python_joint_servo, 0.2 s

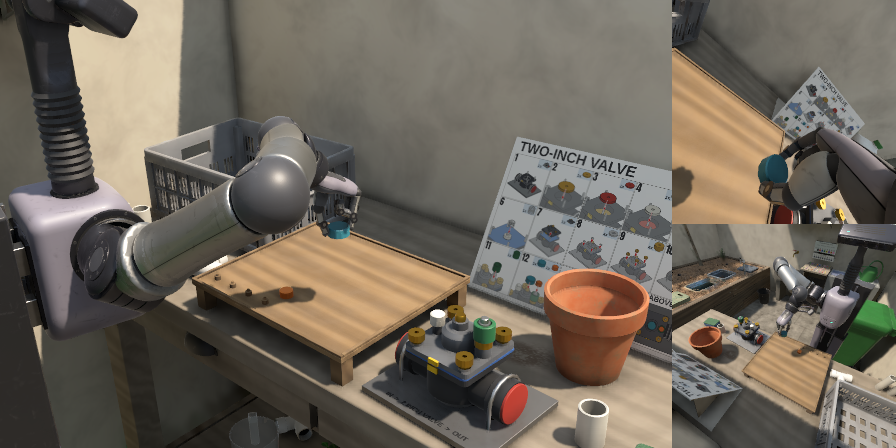R joints 145 52 56 129 85 70 -100, 438 -107 206, 0 1 -100, 100 -10 0, 20, tips 14 17 104, 13 61 105, 6 37 53, -9 36 47. Torso joints 772. Base. Camera -179 -1133 768, 47 78 -42, 85 -53 -4
arm.servo_j([2.535, 0.900, 0.971, 2.253, 1.490, 1.229, -1.746])
arm.gripper.move(0.020)
arm.move_thumb(0.014, 0.017, 0.104)
arm.move_index(0.013, 0.061, 0.105)
arm.move_middle(0.006, 0.037, 0.053)
arm.move_ring(-0.009, 0.036, 0.047)
torso.move(0.772)
base.move(0.000, 0.000, 0.000)

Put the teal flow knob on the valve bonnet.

arm.servo_j([2.594, 1.124, 0.875, 2.226, 1.439, 1.276, -1.934])
arm.gripper.move(0.005)
arm.move_thumb(0.016, 0.038, 0.099)
arm.move_index(0.015, 0.040, 0.099)
arm.move_ring(-0.009, 0.036, 0.046)
